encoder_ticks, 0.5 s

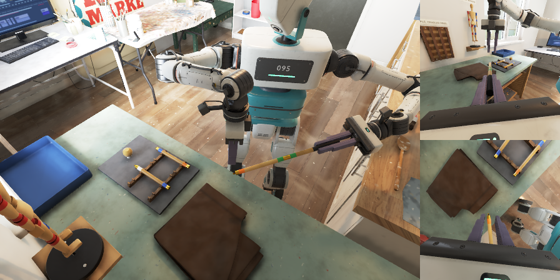R joints 107 32 -87 86 102 -101 141, 501 -156 1042, 3 1 -100, -100 -8 -4, 30. L joints 9 78 -15 127 -41 35 -56, 410 133 1030, 33 -92 -23, -92 -36 15, 14. Torso joints 325. Base. Camera 971 -147 1612, -68 -11 -73, -15 99 -1
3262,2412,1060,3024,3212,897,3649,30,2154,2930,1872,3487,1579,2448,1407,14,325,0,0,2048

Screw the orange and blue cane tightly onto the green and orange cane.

3263,2672,1044,3331,3092,932,3878,29,2165,2985,1812,3507,1676,2438,1668,0,325,0,0,2048
